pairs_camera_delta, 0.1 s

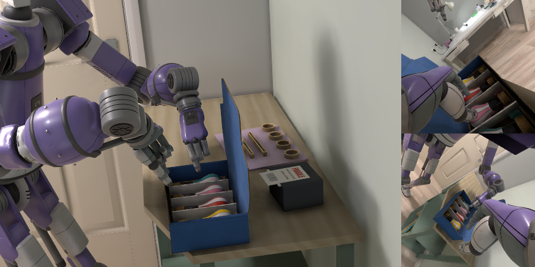R -71 82 1230, 49 77 39, -14 -38 92, 18, tips 15 24 125, 15 70 126, 6 43 74, -10 40 66. L -10 77 1578, 21 90 38, -10 -36 93, 20, tips 15 -22 125, 15 -71 126, 6 -43 74, -10 -40 66. Base. Camera 815, -9 -92 -39

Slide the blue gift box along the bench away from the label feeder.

R: position x=+0 y=+0 z=+0 rotation rx=-0.1 ry=+0.0 rz=+0.0 grip=-1 thumb thumb_x=+0 thumb_y=+0 thumb_z=+0 index index_x=+0 index_y=+0 index_z=+0 middle middle_x=+0 middle_y=-1 middle_z=+0 ring ring_x=+0 ring_y=+0 ring_z=+0 | L: position x=-4 y=-22 z=+49 rotation rx=+1.6 ry=+2.7 rz=-8.2 grip=-1 thumb thumb_x=+0 thumb_y=+1 thumb_z=+0 index index_x=+0 index_y=+1 index_z=+0 middle middle_x=+0 middle_y=+0 middle_z=+0 ring ring_x=+0 ring_y=+0 ring_z=+0 | base forward=+0 left=+0 turn_left=+0.0
